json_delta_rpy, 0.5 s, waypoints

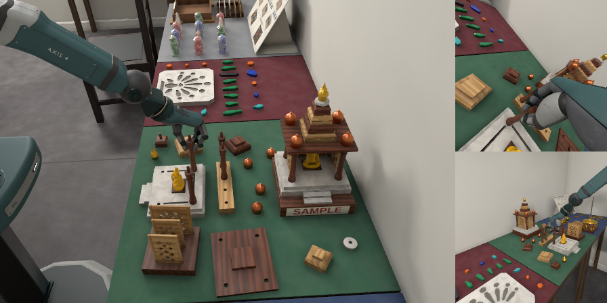R 579 132 123, -2 -2 -100, 97 24 -2, 6, tips 14 35 125, 23 54 125, 6 59 126. Base. Camera 685 -630 766, -1 75 -66, 100 -2 -4

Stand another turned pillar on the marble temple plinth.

{"arm": {"position": {"x": 0.4, "y": 0.5, "z": -0.4}, "rotation": {"roll": -0.1, "pitch": 0.0, "yaw": 0.5}, "grip": 0.09, "thumb": {"thumb_x": 0.0, "thumb_y": -2.1, "thumb_z": 0.0}, "index": {"index_x": 0.2, "index_y": 2.0, "index_z": 0.0}, "middle": {"middle_x": 0.0, "middle_y": 2.1, "middle_z": 0.0}}}
